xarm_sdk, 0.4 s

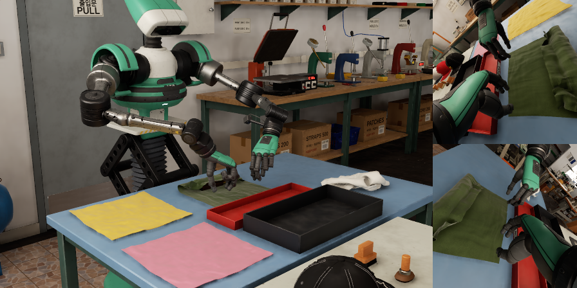R 544 -203 53, -1 1 -100, 36 93 0, 33, tips 15 23 124, 24 71 125, 6 71 125, -10 40 66, -22 39 59. L 570 -32 58, 0 -1 -100, -23 97 -1, 33, tips 15 -23 125, 24 -71 126, 6 -71 125, -10 -41 66, -22 -39 59. Base. Camera 1519 -1347 555, -64 73 -23, 76 65 -1
right.set_servo_cartesian([543.7, -202.8, 53.4, 179.9, -0.7, 159.1])
right.set_gripper_position(291)
right.move_thumb(14.9, 23.2, 124.0)
right.move_index(23.8, 71.2, 125.1)
right.move_middle(6.1, 71.0, 125.1)
right.move_ring(-9.8, 40.4, 66.3)
right.move_little(-21.6, 39.4, 59.2)
left.set_servo_cartesian([569.5, -31.5, 57.6, -179.3, -0.4, -166.4])
left.set_gripper_position(295)
left.move_thumb(14.8, -22.6, 124.6)
left.move_index(23.7, -70.8, 125.5)
left.move_middle(6.3, -71.1, 125.4)
left.move_ring(-9.8, -40.6, 65.9)
left.move_little(-21.7, -39.1, 59.1)
base.move(0.0, 0.0, 0.0)

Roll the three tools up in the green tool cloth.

right.set_servo_cartesian([555.8, -194.7, 34.7, 179.7, -0.6, 170.2])
right.set_gripper_position(295)
right.move_thumb(15.0, 22.9, 124.0)
right.move_index(23.4, 71.0, 125.2)
right.move_middle(6.1, 71.3, 125.2)
right.move_ring(-9.8, 40.4, 66.5)
right.move_little(-21.4, 39.3, 59.2)
left.set_servo_cartesian([579.7, -47.3, 36.0, -179.4, -0.1, -175.9])
left.set_gripper_position(294)
left.move_thumb(14.7, -22.7, 124.5)
left.move_index(23.7, -70.3, 125.6)
left.move_middle(6.3, -71.0, 125.5)
left.move_ring(-9.8, -40.2, 66.3)
left.move_little(-21.2, -39.3, 58.4)
